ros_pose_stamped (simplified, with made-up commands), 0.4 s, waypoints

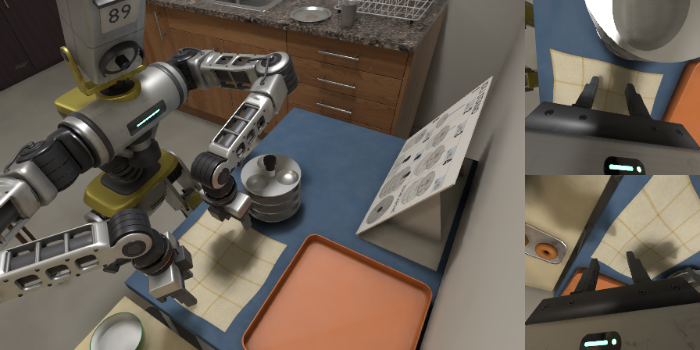R 381 -232 935, 14 16 -98, -74 68 1, 49. L 355 -26 905, 1 22 -98, 100 -6 0, 48. Base. Camera 720 -419 1569, -41 58 -70, 85 52 -7
right_pose: {position: {x: 0.3809, y: -0.2325, z: 0.9353}, orientation: {x: -0.399, y: 0.910, z: 0.046, w: 0.099}}
right_gripper: {position: 0.0489}
left_pose: {position: {x: 0.3553, y: -0.0260, z: 0.9053}, orientation: {x: -0.723, y: -0.682, z: -0.081, w: 0.077}}
left_gripper: {position: 0.0480}
base: {forward: 0.0000, left: 0.0000, turn_left: 0.000}

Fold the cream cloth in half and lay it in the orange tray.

right_pose: {position: {x: 0.3491, y: -0.2225, z: 0.9063}, orientation: {x: -0.680, y: 0.721, z: 0.095, w: 0.099}}
right_gripper: {position: 0.0488}
left_pose: {position: {x: 0.3553, y: -0.0254, z: 0.9034}, orientation: {x: -0.714, y: -0.692, z: -0.077, w: 0.072}}
base: {forward: 0.0002, left: 0.0000, turn_left: 0.000}
